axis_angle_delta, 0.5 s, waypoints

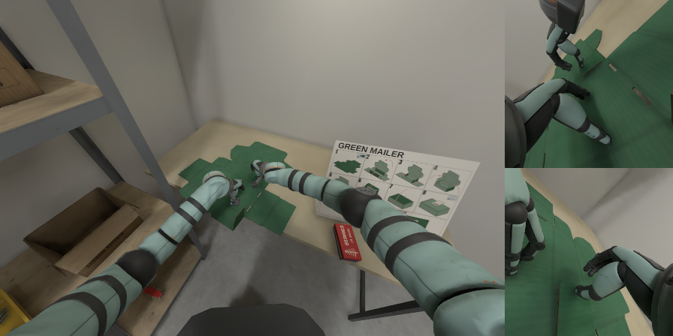R 679 -48 33, 30 9 -95, 89 33 31, 29, tips 12 19 104, 18 61 105, 4 60 105. L 566 37 13, 2 -1 -100, -87 49 -2, 80, tips 11 7 104, 17 -84 106, 2 -86 104. Base. Head -3 39. Camera 129 -4 613, 71 -4 -71, -5 -100 1

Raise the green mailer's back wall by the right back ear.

right position: -3.0 -2.4 3.2; rotation: -0.35 0.34 0.87 18.9; gripper: 1.6; thumb: 0.0 0.5 0.0; index: 0.0 -0.8 0.0; middle: 0.0 -0.9 0.0
left position: -0.1 0.1 -0.9; rotation: 0.32 0.91 -0.26 0.9; gripper: 7.8; thumb: 0.2 -0.1 0.0; index: 0.0 0.0 0.0; middle: 0.2 0.1 0.1
base: 0.0 0.0 0.0
